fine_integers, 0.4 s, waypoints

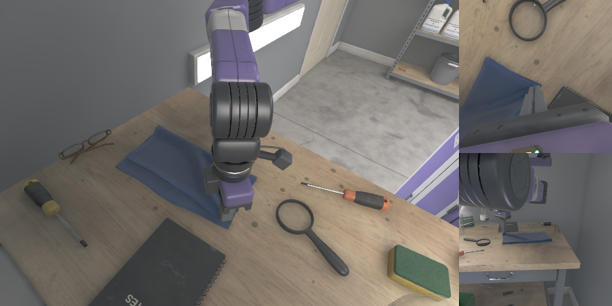R 219 638 41, 0 0 -100, -78 63 0, 2. Camera 81 865 499, 37 -58 -72, -79 -60 8
21914,63777,4144,-13546,28339,34,242

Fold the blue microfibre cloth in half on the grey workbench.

21760,63564,2594,-13547,28335,74,1642
